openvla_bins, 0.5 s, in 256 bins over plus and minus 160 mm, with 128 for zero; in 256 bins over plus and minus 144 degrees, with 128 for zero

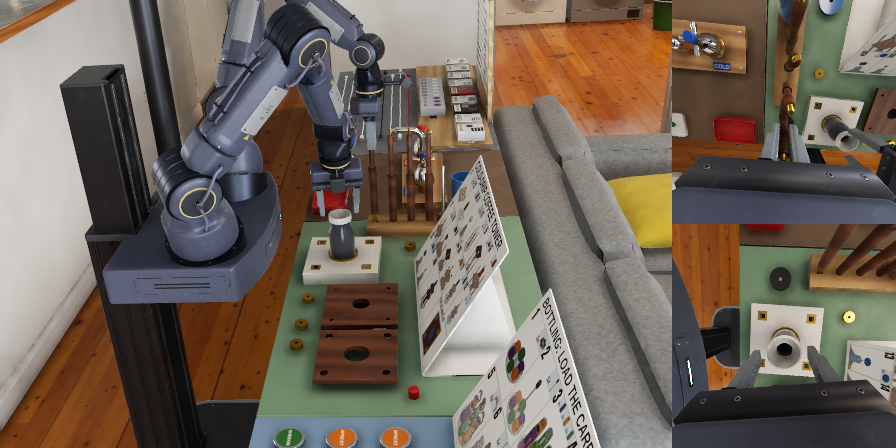R 7 -36 1758, 6 77 64, 100 -9 1, 66. L 86 -195 1859, 7 89 46, -8 46 -88, 12. Base. Camera 933, -7 -88 -46

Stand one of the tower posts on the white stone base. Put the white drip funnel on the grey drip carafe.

141 164 68 125 130 129 173 79 124 93 128 128 128 0 128 128 128
